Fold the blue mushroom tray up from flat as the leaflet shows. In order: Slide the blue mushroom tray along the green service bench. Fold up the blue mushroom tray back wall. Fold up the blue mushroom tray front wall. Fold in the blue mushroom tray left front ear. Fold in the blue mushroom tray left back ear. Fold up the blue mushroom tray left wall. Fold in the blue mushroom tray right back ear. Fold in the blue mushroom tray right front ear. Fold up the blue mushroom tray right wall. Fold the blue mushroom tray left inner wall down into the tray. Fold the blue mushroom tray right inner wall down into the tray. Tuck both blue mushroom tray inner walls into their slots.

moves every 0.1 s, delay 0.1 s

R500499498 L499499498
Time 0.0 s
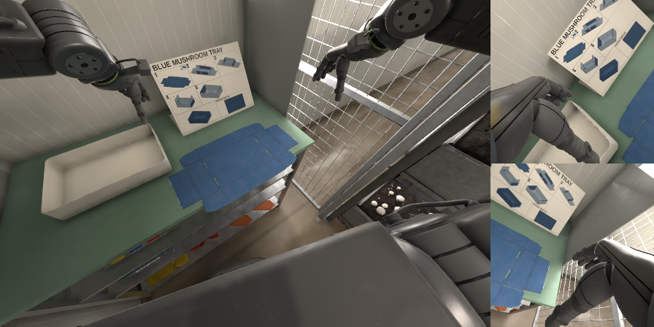C554 R553556352500600500471500596081t513490603i518589604m503590605r489590602l476588586e614518277 L435565341500600500529500404081t513510603i518411604m503410605r489410602l476412586e398505258

L500500498
R500500498
Re500496502 Le500497503
R499500499e501493502 L499500499e499494504
Re501490503 L499500499e499490505
Re502489503 Le499488506
Re502488503 Le499487506
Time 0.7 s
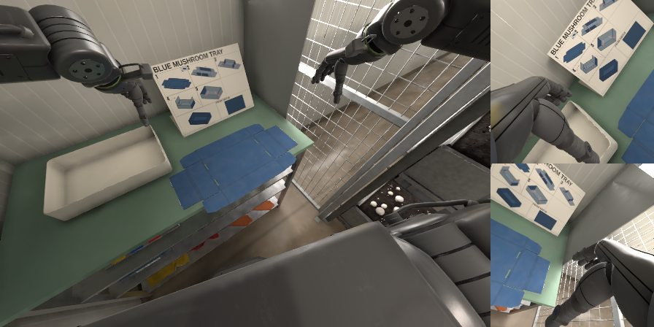C554 R553559352500600500471500596081t513490603i518589604m503590605r489590602l476588586e615519277 L435568341500600500529500404081t513510603i518411604m503410605r489410602l476412586e397506259

Re503487504 Le499485507
R500500498e503485504 Le499484508
Re503484504 Le499483509
Re503483505 Le499483510
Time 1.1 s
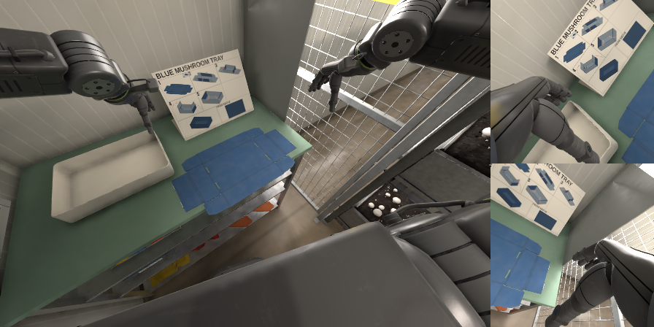C554 R553566352500600500471500596081t513490603i518589604m503590605r489590602l476588586e616522278 L435575341500600500529500404081t513510603i518411604m503410605r489410602l476412586e397508261

Re502482505 Le499482510
Re502481505 Le500482511
Re501481505 Le500483511
Re501481505 Le500484510
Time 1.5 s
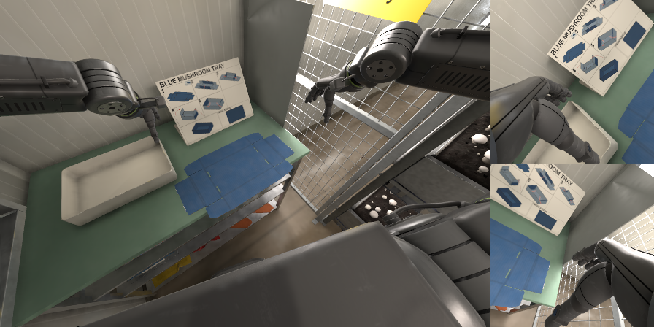C554 R553574352500600500471500596081t513490603i518589604m503590605r489590602l476588586e617526279 L435583341500600500529500404081t513510603i518411604m503410605r489410602l476412586e397512263

Re501482506 Le500485510
Re500482506 Le500486510
Re500482506 Le500487510
Re500484505 Le500489509
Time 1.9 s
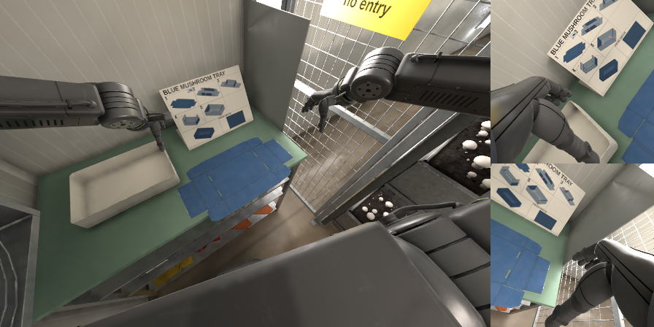C554 R553584352500600500471500596081t513490603i518589604m503590605r489590602l476588586e617529281 L435593341500600500529500404081t513510603i518411604m503410605r489410602l476412586e397515267

R499498498e499486505 L499499498e500491507
Re499488504 Le500492506
hold
R500498498e499492503 Le501496504
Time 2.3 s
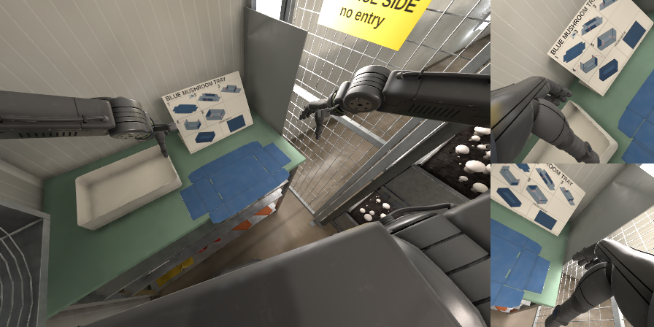C554 R553591352500600500471500596081t513490603i518589604m503590605r489590602l476588586e617532282 L435599341500600500529500404081t513510603i518411604m503410605r489410602l476412586e397519269

hold
hold
hold
hold
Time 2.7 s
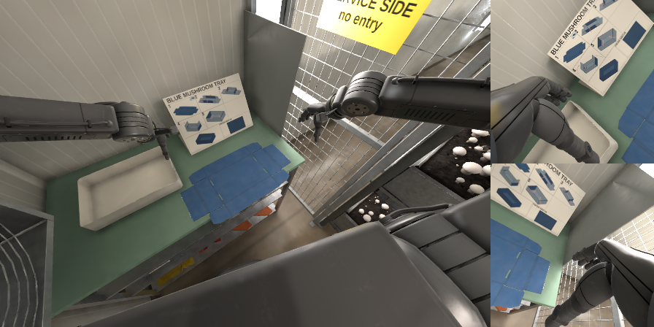C554 R553592352500600500471500596081t513490603i518589604m503590605r489590602l476588586e617533282 L435601341500600500529500404081t513510603i518411604m503410605r489410602l476412586e397520269

hold
R502500500
R508504504501500501500
R517513510502501503500
R522525516503500505500e512547490
R520541520504497507500e509566493
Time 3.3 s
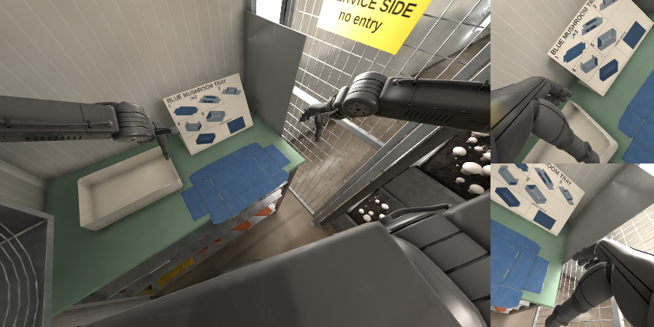C554 R556595354498600501471499596081t513490603i518589604m503590605r489590602l476588586e619538281 L435601341500600500529500404081t513510603i518411604m503410605r489410602l476412586e397520269

R505556523504492508500e500583501 Le500501501
R482568523504486506500e487591512 L500499499
R451571523505479504500e472590526
R424565520507473502500e458581538
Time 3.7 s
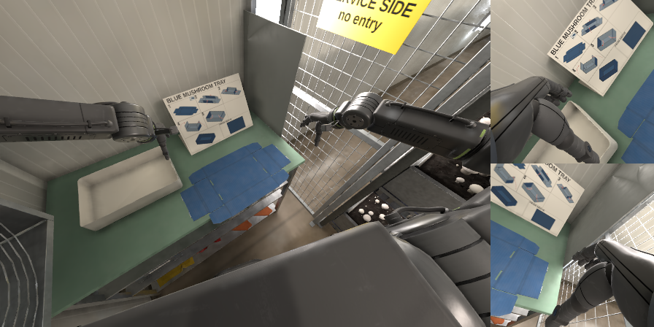C554 R559609361491600504466494594081t513490603i518589604m503590605r489590602l476588586e619557280 L435601341500600500529500404081t513510603i518411604m503410605r489410602l476412586e396520269

R410553517509471499500e451564543
R412537512510472497500e452546540
R429523506509478497500e460529533
R454511502506485498500
